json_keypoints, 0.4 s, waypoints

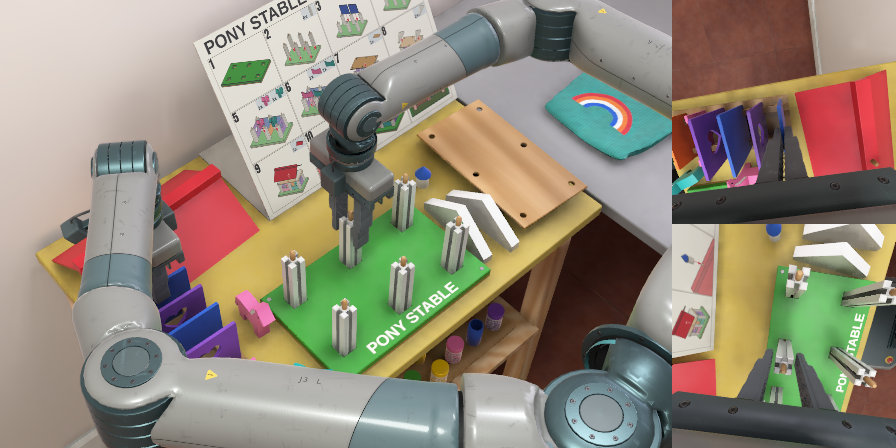R 582 38 818, 1 -1 -100, -100 6 -1, 37. L 702 314 814, 0 0 -100, 100 -9 0, 4. Base. Camera -26 666 1908, 45 -44 -78, -70 -71 0
{"right": {"points": [580.8, 38.5, 938.3, 610.1, 35.9, 818.5, 553.4, 39.2, 818.1]}, "left": {"points": [702.6, 313.8, 933.9, 713.9, 312.6, 813.8, 690.3, 314.7, 813.9]}, "base": [0.0, 0.0, 0.000]}

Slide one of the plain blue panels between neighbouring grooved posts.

{"right": {"points": [581.4, 21.3, 987.0, 611.1, 21.8, 867.2, 553.9, 19.1, 866.7]}, "left": {"points": [701.7, 312.3, 995.1, 711.3, 311.2, 875.0, 691.4, 313.0, 875.1]}}
